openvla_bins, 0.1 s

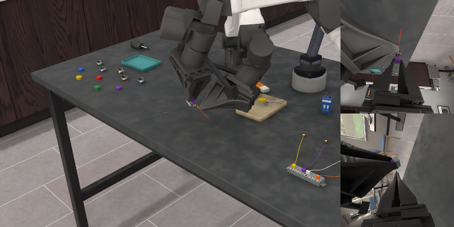R 81 -19 1080, -62 73 -29, 11 45 89, 1. L 53 -41 1083, -23 58 78, -84 28 -46, 16. Camera 597, -7 -88 -47

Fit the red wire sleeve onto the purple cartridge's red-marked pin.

128 128 128 127 129 128 0 128 128 129 128 132 131 46
